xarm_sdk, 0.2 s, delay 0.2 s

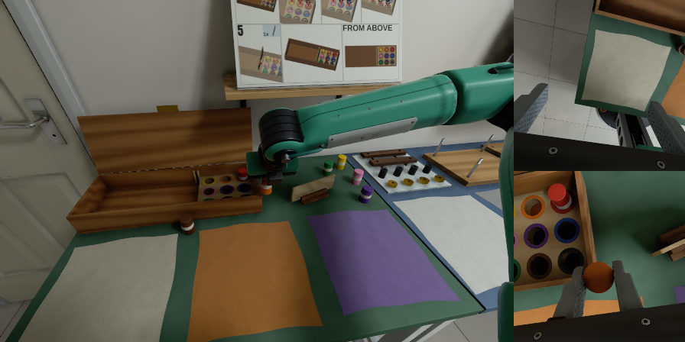R 553 -131 120, 50 -3 -87, -5 -100 0, 30. L 481 344 358, 0 0 -100, 0 -100 0, 110. Base. Head -12 36. Camera 139 -18 462, 79 -17 -59, -21 -98 0
right.set_servo_cartesian([553.4, -131.3, 120.1, 179.7, -30.0, -2.6])
right.set_gripper_position(229)
left.set_servo_cartesian([480.7, 344.4, 358.0, 180.0, 0.1, 0.0])
left.set_gripper_position(850)
base.move(0.0, 0.0, 0.0)
head.move(-11.9, 35.9)

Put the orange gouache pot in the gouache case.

right.set_servo_cartesian([604.3, -61.5, 121.0, 179.8, -30.3, -2.6])
right.set_gripper_position(6)
left.set_servo_cartesian([481.3, 344.9, 357.6, 180.0, 0.1, 0.0])
base.move(-0.1, 0.0, 0.0)
head.move(-11.8, 36.0)
